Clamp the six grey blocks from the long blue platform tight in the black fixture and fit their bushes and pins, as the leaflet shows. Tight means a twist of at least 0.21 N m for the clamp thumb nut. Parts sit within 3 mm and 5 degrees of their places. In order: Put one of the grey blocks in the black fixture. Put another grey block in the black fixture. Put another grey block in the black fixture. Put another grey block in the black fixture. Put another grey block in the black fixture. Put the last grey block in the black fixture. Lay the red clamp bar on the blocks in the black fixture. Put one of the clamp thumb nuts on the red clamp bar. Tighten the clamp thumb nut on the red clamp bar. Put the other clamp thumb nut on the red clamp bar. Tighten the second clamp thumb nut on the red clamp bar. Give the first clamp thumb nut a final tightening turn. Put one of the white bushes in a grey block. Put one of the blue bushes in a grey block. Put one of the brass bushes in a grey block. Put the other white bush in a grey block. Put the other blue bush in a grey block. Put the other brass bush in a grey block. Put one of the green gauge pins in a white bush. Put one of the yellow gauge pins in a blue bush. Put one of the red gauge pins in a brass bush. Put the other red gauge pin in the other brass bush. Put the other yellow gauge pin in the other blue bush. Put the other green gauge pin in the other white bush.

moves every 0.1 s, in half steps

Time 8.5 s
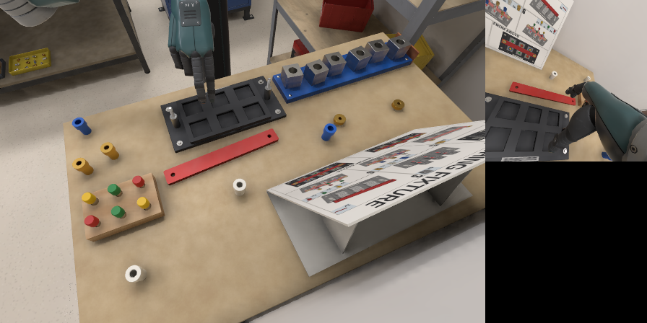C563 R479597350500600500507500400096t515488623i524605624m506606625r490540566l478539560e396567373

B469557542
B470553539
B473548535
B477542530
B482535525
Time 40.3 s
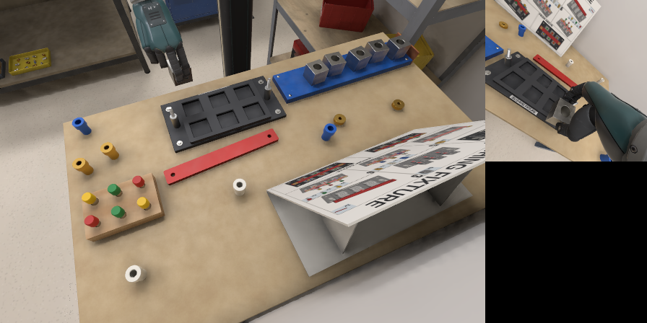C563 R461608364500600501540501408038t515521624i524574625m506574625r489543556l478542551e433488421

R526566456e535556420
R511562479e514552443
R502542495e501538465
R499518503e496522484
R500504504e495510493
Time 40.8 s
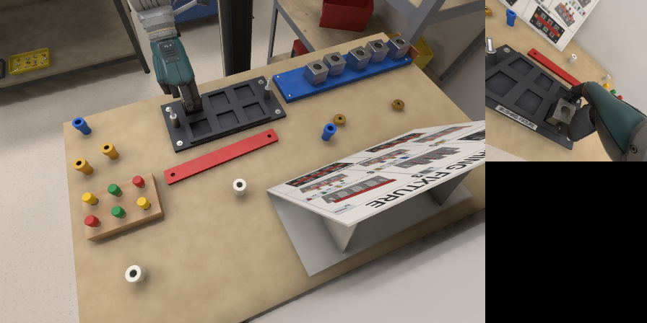C563 R465621358500600501537501407038t515521624i524574625m506574625r489543556l478542551e438498408

Re495506498
hold
hold
hold
R502496506
hold
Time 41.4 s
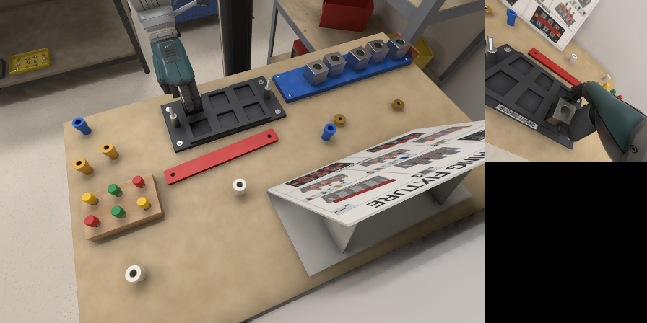C563 R465622358500600501537501407038t515521624i524574625m506574625r489543556l478542551e438498408

hold
hold
R499500498503502490500
R495500493504504483500
R494500496502504488500
R498498501t504532489i497483496m500485496
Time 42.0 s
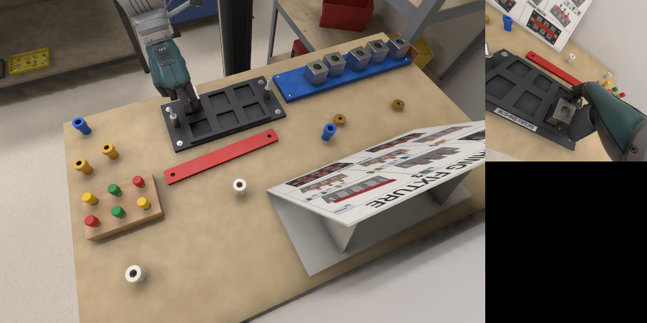C563 R464622357507600502535500406038t515521624i524574625m506574625r489543556l478542551e430501410

hold
hold
hold
hold
hold
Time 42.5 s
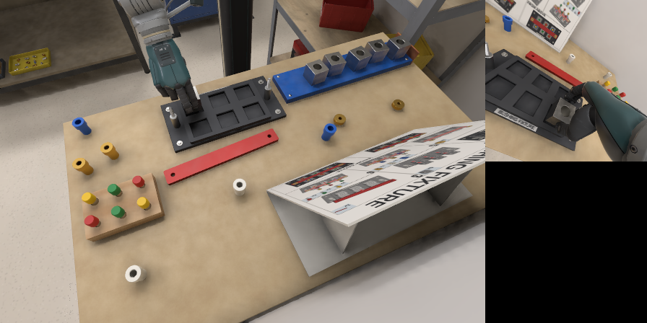C563 R464622357507600502535500406038t515521624i523574625m507574626r489543556l478542551e430501410

hold
hold
R501500504
R501506504498498501500
R501508504
R501506504
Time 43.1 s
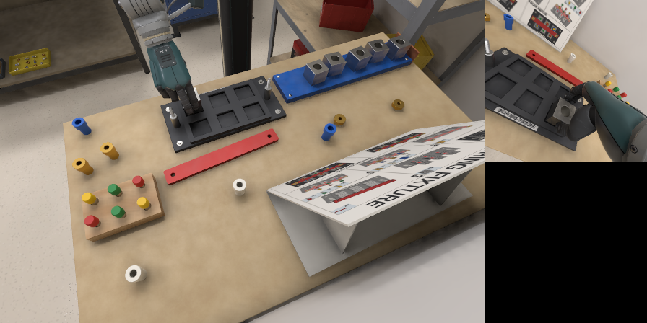C563 R464624357507600502536499407038t515521624i523574625m507574626r489543556l478542551e430502409

R501504504
R501504502
R500504500
R500504500
R501504502
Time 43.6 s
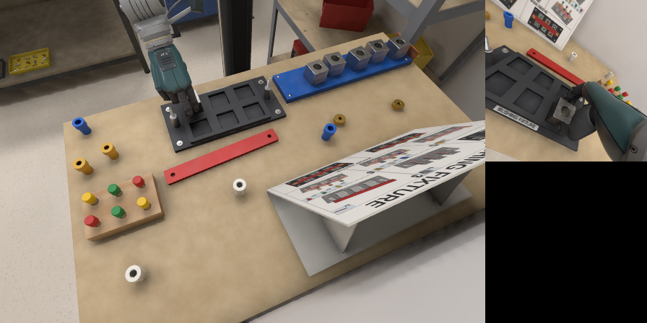C563 R464625357507600502536499407038t515521624i523574625m507574626r489543556l478542551e430504408

R501506504
R501508504
hold
hold
R501498502
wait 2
